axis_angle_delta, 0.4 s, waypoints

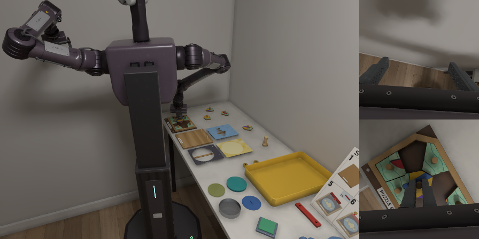R 429 -170 864, 36 -7 -93, -20 -98 0, 11. L 335 482 1377, 54 15 -83, 37 -92 8, 110. Base. Camera -1051 -100 1668, 87 -4 -48, -7 -100 -4

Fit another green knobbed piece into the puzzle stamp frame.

right position: 0.1 0.1 -0.2; rotation: 0.75 0.40 -0.53 0.5; gripper: 0.0
left position: 0.0 0.0 0.0; rotation: 1.00 0.05 0.08 0.1
base: 0.0 0.0 0.0
